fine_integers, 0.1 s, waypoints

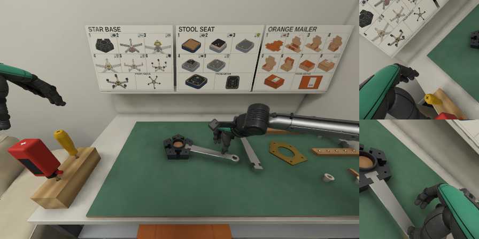R 549 -167 72, -1 1 -100, 100 9 -1, 44, tips 15 17 125, 24 76 126, 6 76 126, -10 40 66, -22 39 59. L 457 363 285, 0 -1 -100, -98 20 0, 96, tips 15 12 123, 21 -106 124, 4 -106 125, -13 -107 122, -28 -104 102. Base. Head 0 20. Camera 193 0 432, 84 0 -54, 0 -100 0
54924,-16741,7204,-21093,-23069,-64,4430,1492,1710,12456,2382,7636,12593,626,7646,12557,-1021,3986,6608,-2154,3879,5929,45744,36314,28487,19855,-24225,73,9600,1510,1202,12308,2108,-10566,12423,399,-10620,12530,-1253,-10690,12154,-2807,-10439,10221,0,0,0,15,3519

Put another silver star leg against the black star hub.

55428,-19241,7204,-18201,-25414,-197,4436,1498,1705,12457,2380,7641,12591,623,7667,12550,-1024,3995,6558,-2129,3878,5943,45690,36256,28472,19949,-24143,32,9600,1510,1202,12308,2108,-10566,12423,399,-10620,12530,-1253,-10690,12154,-2808,-10439,10220,1,-16,2,91,3505
